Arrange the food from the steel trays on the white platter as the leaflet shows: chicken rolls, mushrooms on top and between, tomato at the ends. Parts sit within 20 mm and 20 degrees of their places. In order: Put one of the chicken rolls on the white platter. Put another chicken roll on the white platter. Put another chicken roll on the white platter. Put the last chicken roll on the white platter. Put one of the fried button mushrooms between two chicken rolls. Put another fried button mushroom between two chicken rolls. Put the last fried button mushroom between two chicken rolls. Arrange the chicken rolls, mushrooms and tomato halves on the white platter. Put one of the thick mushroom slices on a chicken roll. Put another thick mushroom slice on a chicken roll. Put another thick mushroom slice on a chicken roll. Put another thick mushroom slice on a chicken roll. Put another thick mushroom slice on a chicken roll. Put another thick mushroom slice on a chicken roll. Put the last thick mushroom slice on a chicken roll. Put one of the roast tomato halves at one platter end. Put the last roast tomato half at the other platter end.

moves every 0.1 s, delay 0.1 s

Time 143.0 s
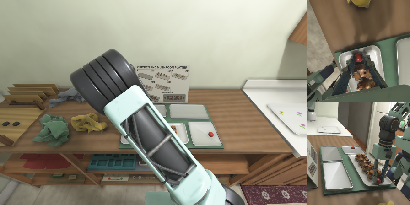C543 R461662358500600500500500600029e482532296

R500503500500500500512
hold
R500501500
hold
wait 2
R500489500
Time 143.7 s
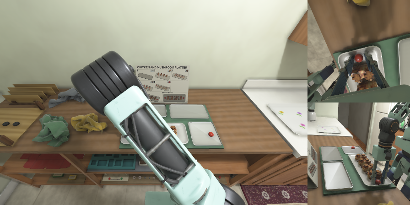C543 R461663358500600500500500600041e481533297

R500479500
R500474500
R504475500500500500503
R519476500
R537478500
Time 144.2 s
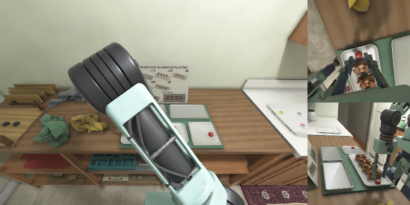C543 R461653358500600500500500600042e485528293

R554486500
R563494499
R568499499e527487502
R569500500
R568500499
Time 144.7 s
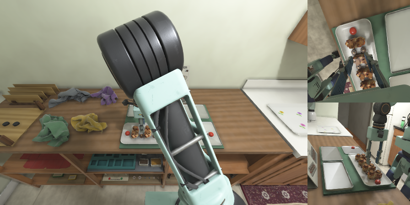C543 R486647357499600500500500600044e499518292

R568500499
R568500499
R567500499
R568500499
R569500499
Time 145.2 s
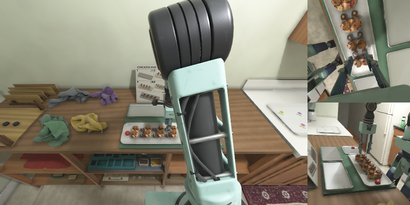C543 R527647357499600500500500600044e514514296

R568500499
R569500500
R568500500
R569501499
R567504499
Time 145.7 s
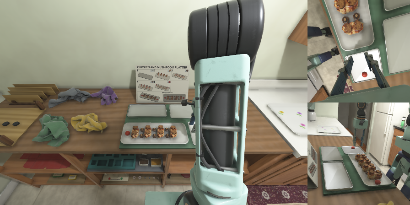C543 R564646356499600500500500600044e529515304

R564509499
R548517499
R528523500
R511518501
R503509501
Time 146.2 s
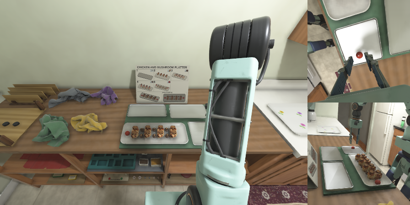C543 R592653356499600499500501600044e544523314

R500502500
hold
hold
R500509500
R500517500
